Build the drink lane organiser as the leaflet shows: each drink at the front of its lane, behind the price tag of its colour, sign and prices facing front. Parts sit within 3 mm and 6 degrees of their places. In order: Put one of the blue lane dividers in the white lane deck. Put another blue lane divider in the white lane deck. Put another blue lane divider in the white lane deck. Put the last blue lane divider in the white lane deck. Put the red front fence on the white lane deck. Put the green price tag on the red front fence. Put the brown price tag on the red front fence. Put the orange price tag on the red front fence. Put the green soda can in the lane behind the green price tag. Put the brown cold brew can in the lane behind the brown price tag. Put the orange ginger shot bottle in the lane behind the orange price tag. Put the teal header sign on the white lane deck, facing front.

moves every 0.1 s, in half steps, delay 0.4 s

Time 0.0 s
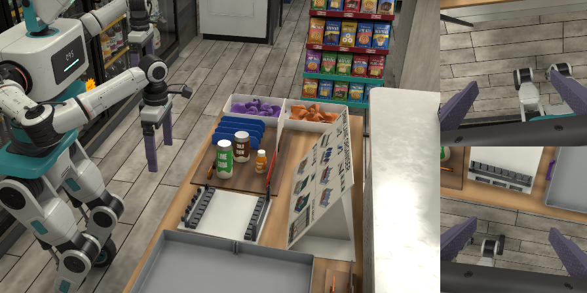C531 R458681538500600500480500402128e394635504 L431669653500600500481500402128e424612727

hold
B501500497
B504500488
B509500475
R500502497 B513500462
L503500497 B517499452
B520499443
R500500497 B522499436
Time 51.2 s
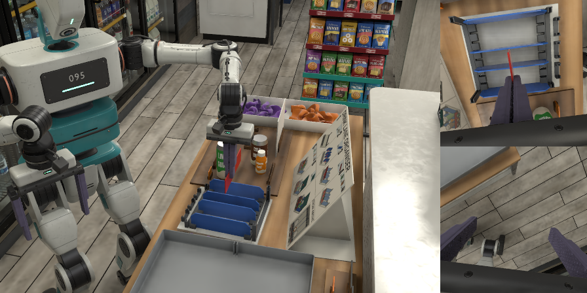C531 R405681467500600500422500437128e335636482 L506704548500600498404500527002e503638624

L448548480499502501500e492522471
L476552491e497524492
L493536499e498516496
hold
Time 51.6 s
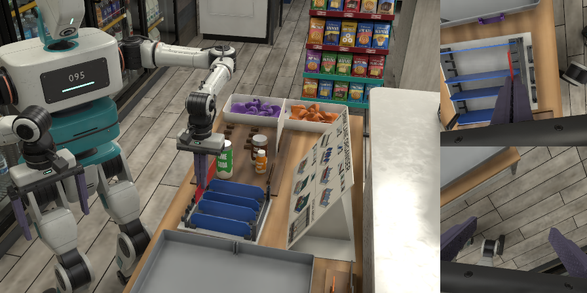C531 R405681467500600500422500437128e335636482 L485708540499600497404500528002e502639616

hold
hold
hold
L500504503
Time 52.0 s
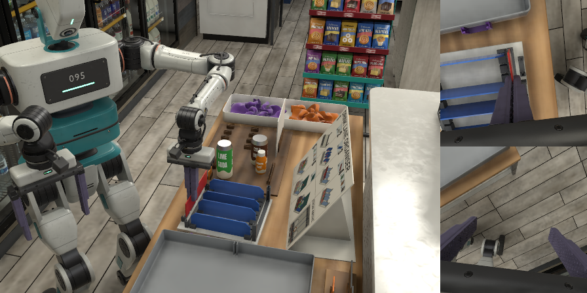C531 R405681467500600500422500437128e335636482 L478718537499600496404500529002e500643611

L502508504499500499500
L502510504
L500508503
L499508501
L500510500
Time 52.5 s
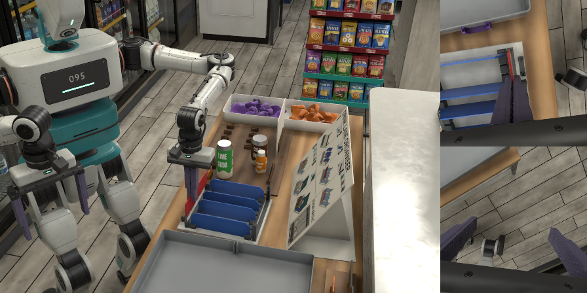C531 R405681467500600500422500437128e335636482 L478717537499600496404500529002e500644612

L501510501
L502508504
L502508504
L500510503503500500500
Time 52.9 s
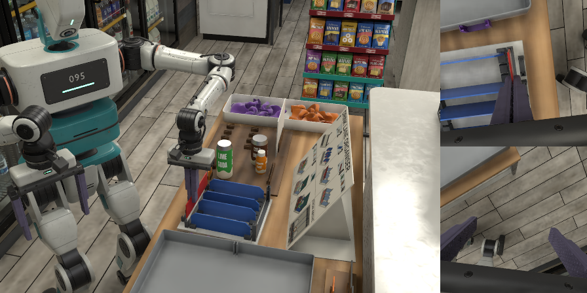C531 R405681467500600500422500437128e335636482 L478720538499600496404500529002e501644612

L500512503506500500500
L500514503507500498500
L501512501506500497500
L501510501
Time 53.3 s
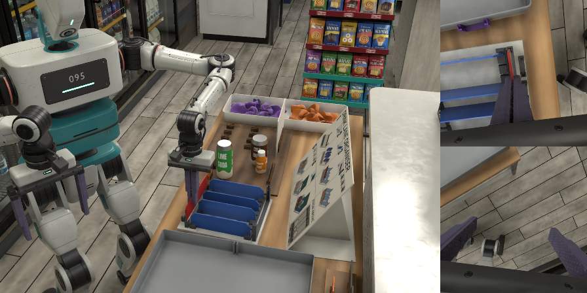C531 R405681467500600500422500437128e335636482 L478721538499600495404501529002e501645613

L500510503
L500510503
L500510503
L503510503
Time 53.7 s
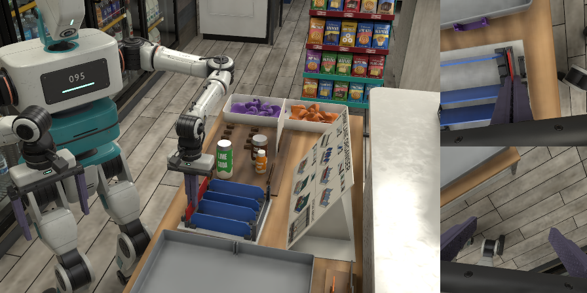C531 R405681467500600500422500437128e335636482 L478723538500600498404500529002e500646610

L503508503
hold
hold
L500500500500500500500
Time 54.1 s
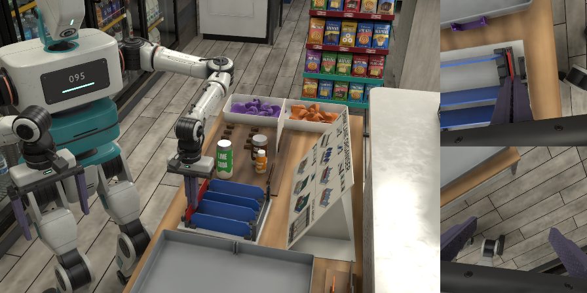C531 R405681467500600500422500437128e335636482 L478725538500600499404501529002e500647610

hold
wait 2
L501500501500500500514
L501500501500500500511
hold
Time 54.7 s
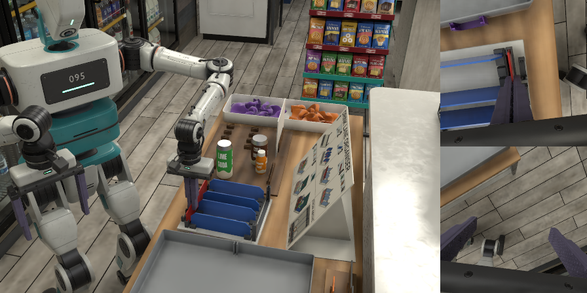C531 R405681467500600500422500437128e335636482 L478726538501600500404501529002e499647609

hold
L500500500
L500482500499500501500
L499454501
L497442524
L494450557
L492470585501498501505
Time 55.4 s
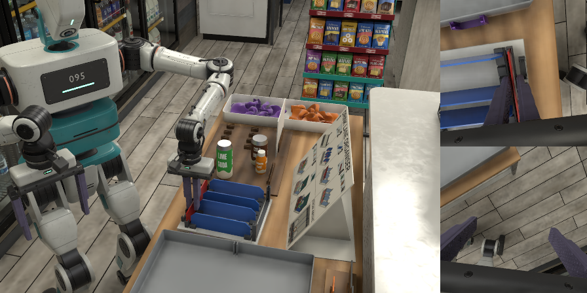C531 R405681467500600500422500437128e335636482 L478726538501600500404501529013e499647609

L489490601501498501503
L488500608e510490596
L492502612501498501504e501492602
L500502612
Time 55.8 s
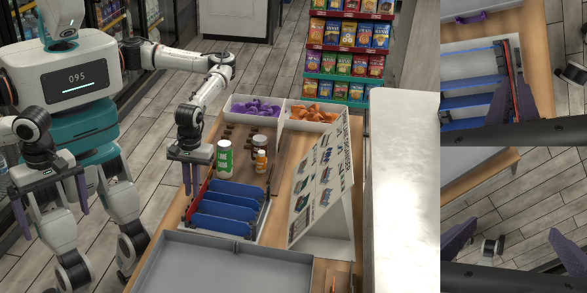C531 R405681467500600500422500437128e335636482 L478716544500600499404500529013e502643616

L509504611
L522504609503498500500
L531504608
L541504603501498501505
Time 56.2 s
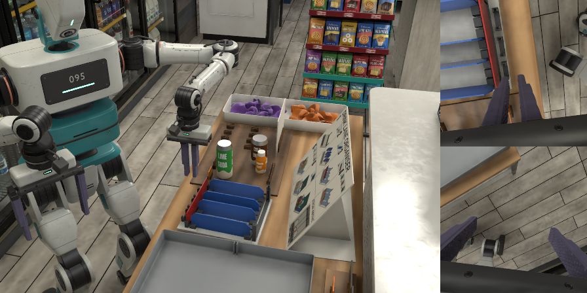C531 R405681467500600500422500437128e335636482 L476714564500600499404501528016e504641638

L551502598501498501503
L556502595
L558504594503498500500
L549512580
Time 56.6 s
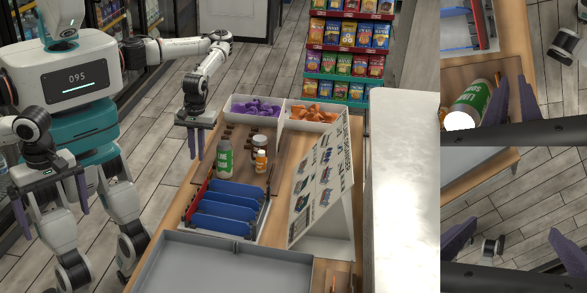C531 R405681467500600500422500437128e335636482 L480715588500600499403501526017e498642665

L536524558
L521524533
hold
L501502501
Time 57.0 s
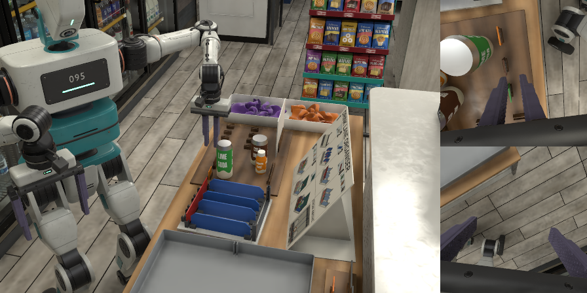C531 R405681467500600500422500437128e335636482 L493716612499600499403500525022e484640687

hold
hold
hold
Re497492500 L500522500500498500500e508486494
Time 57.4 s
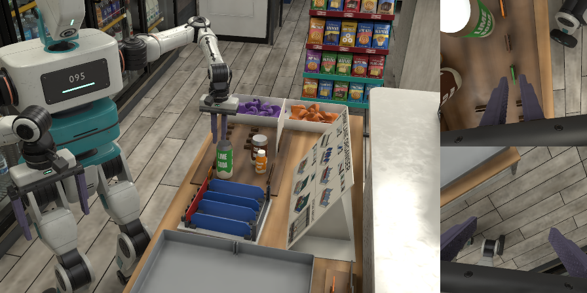C531 R405681467500600500422500437128e335636482 L498719621500600500403500524020e479639692

L500542500
L500548500
L500542500
L500524500
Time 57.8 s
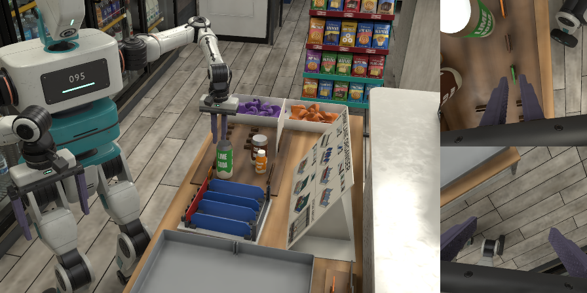C531 R405681467500600500422500437128e335636482 L498720620500600500403500524020e479639692

hold
hold
L500500500500500500480
hold
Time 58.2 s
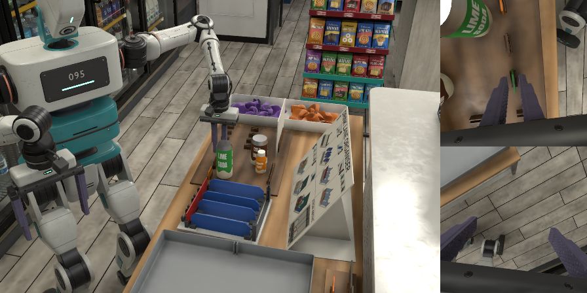C531 R405681467500600500422500437128e335635482 L498730620500600500403500524020e481638690

hold
hold
hold
hold
hold
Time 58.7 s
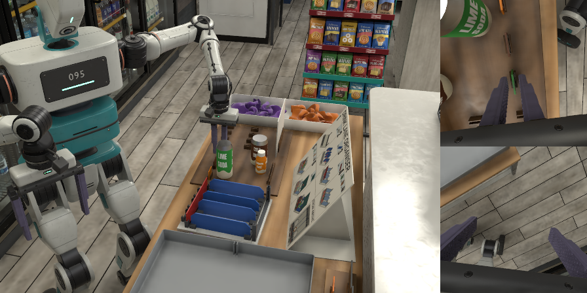C531 R405681467500600500422500437128e335635482 L498730620500600500403500524009e481638689

hold
L500472500
L498442496
L495428485
L492430468
L483444441
